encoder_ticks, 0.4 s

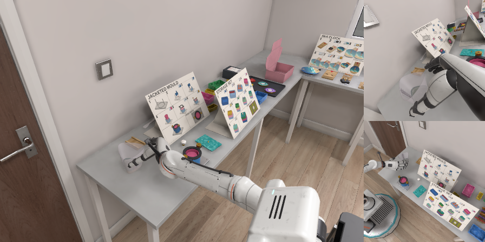R joints 6 -19 124 -64 28 125, 636 -106 119, 79 20 -58, 25 -97 0, 136, tips 21 -15 175, 30 148 177, 6 149 178, -18 150 173, -40 147 146. Torso joints 168. Base. Camera -30 474 879, 50 -66 -56, -80 -61 1
2111,1835,3461,1320,2368,3470,136,21,-15,175,30,148,177,6,149,178,-18,150,173,-40,147,146,168,0,0,2048

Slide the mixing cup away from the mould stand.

2096,1896,3441,1233,2359,3575,136,21,-15,175,30,148,177,6,150,178,-18,150,173,-40,147,146,168,0,0,2048
